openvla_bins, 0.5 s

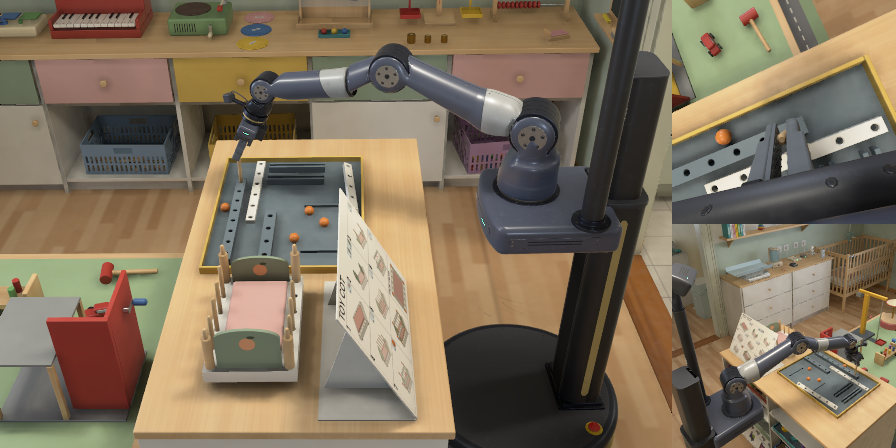R -267 -189 2137, -40 71 58, 15 -57 81, 9. Base. Camera 1196, -2 -81 -58

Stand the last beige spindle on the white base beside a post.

148 122 42 127 86 99 0 128 128 128
